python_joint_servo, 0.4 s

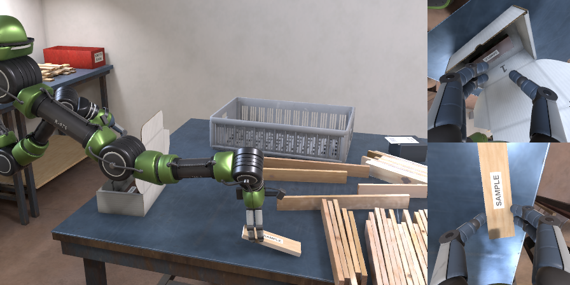R joints 61 53 46 41 -99 85, 470 -783 60, 6 -8 -99, -79 -62 0, 41, tips 0 -28 145, 12 28 146, -12 31 147. L joints -62 17 121 -36 -89 -131, 393 -217 163, 25 -34 -91, 96 -3 27, 35, tips 0 27 145, 12 -25 147, -12 -25 146. Torso joints 520. Base. Camera -373 -1494 717, 65 68 -34, 72 -69 -1
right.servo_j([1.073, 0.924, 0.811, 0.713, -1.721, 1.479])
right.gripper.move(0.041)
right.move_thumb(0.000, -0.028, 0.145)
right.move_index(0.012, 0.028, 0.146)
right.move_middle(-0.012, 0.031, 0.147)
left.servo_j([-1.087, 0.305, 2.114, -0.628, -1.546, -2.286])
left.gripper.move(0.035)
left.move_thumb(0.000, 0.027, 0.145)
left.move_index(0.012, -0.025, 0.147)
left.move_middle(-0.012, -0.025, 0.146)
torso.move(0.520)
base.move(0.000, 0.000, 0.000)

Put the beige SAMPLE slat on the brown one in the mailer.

right.servo_j([1.073, 0.926, 0.813, 0.714, -1.727, 1.483])
right.gripper.move(0.024)
right.move_thumb(0.000, -0.016, 0.142)
right.move_index(0.012, 0.020, 0.144)
right.move_middle(-0.012, 0.018, 0.144)
left.gripper.move(0.036)
left.move_index(0.012, -0.026, 0.147)
left.move_middle(-0.012, -0.026, 0.147)
